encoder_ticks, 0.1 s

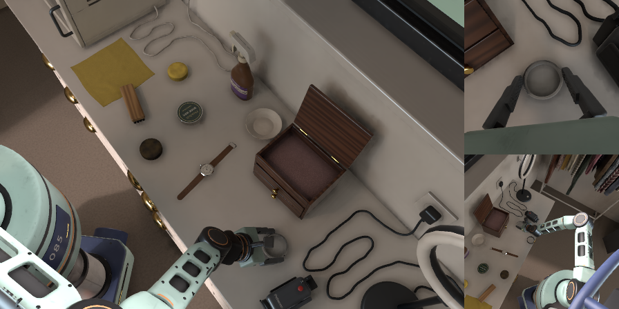R joints 33 86 42 101 3 -33 116, 669 82 15, 68 27 -68, 37 -93 0, 67. Torso joints 288. Camera 574 -168 1066, -4 43 -90, 99 12 1
2421,3026,2524,3196,2079,1673,3365,67,288

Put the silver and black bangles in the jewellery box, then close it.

2422,3021,2525,3200,2082,1673,3365,57,288
